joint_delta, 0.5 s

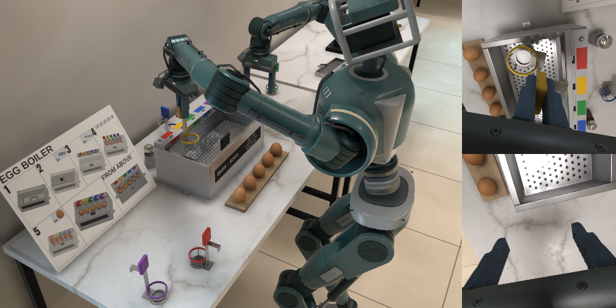R joints 117 47 -103 114 -70 89 -17, 400 -179 219, 0 1 -100, 99 -15 -1, 80. L joints 124 23 -118 77 123 -86 104, 524 140 264, 0 1 -100, 87 -50 -1, 9. Torso joints 373. Base. Camera -84 1220 1005, 31 -75 -59, -92 -38 -1

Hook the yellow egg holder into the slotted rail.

L457382473443531566750491 B500500500
